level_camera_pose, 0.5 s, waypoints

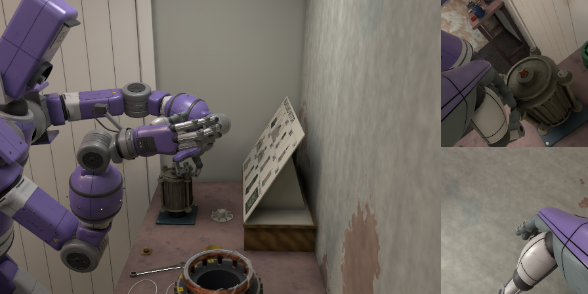R -49 258 861, 79 -18 59, 58 -10 -81, 96, tips 15 -12 123, 21 106 124, 4 106 125, -13 107 122. L -113 584 1271, 0 100 1, 99 0 -14, 2, tips 17 -34 106, 18 -57 108, 7 -45 63, -10 -43 56. Base. Camera 747, 0 35 94, 100 0 0
R488564465579482559558490419096t500500500i500500500m500500500r500500500 L472646568500600501599500486002t500500500i500500500m500500500r500500500 B500500500

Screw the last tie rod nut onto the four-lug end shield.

R488564465579483559558490419096 L472645568500600501599500515010t500505500i499492500m500501505r500501503
